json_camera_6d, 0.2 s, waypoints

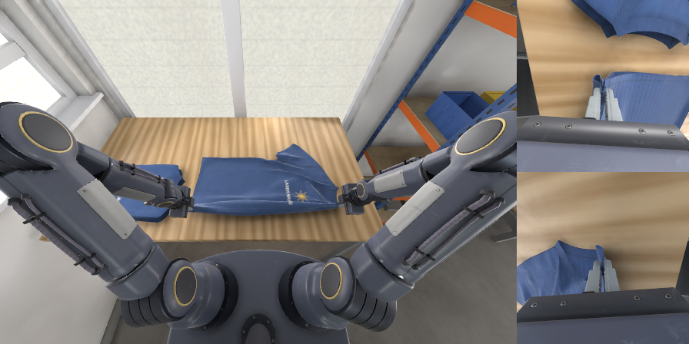R 349 135 758, 0 36 93, 0 93 -36, 5. L -284 144 745, 0 36 93, 0 -93 36, 7. Base. Head 0 54. Camera 754, 0 -58 -81
{"right": {"position": [0.349, 0.135, 0.758], "rotation": [1.000, 0.000, -0.001, 0.000, 0.932, -0.363], "gripper": 0.005}, "left": {"position": [-0.284, 0.144, 0.745], "rotation": [-1.000, -0.001, -0.004, -0.001, -0.931, 0.364], "gripper": 0.007}, "base": [0.000, 0.000, 0.000], "head": [0.000, 0.950]}

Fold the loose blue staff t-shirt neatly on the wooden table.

{"right": {"position": [0.347, 0.183, 0.763], "rotation": [1.000, -0.005, -0.007, 0.002, 0.918, -0.397], "gripper": 0.000}, "left": {"position": [-0.282, 0.197, 0.751], "rotation": [-1.000, -0.001, -0.003, -0.001, -0.919, 0.394], "gripper": 0.004}, "base": [0.000, 0.000, 0.000], "head": [-0.001, 0.949]}
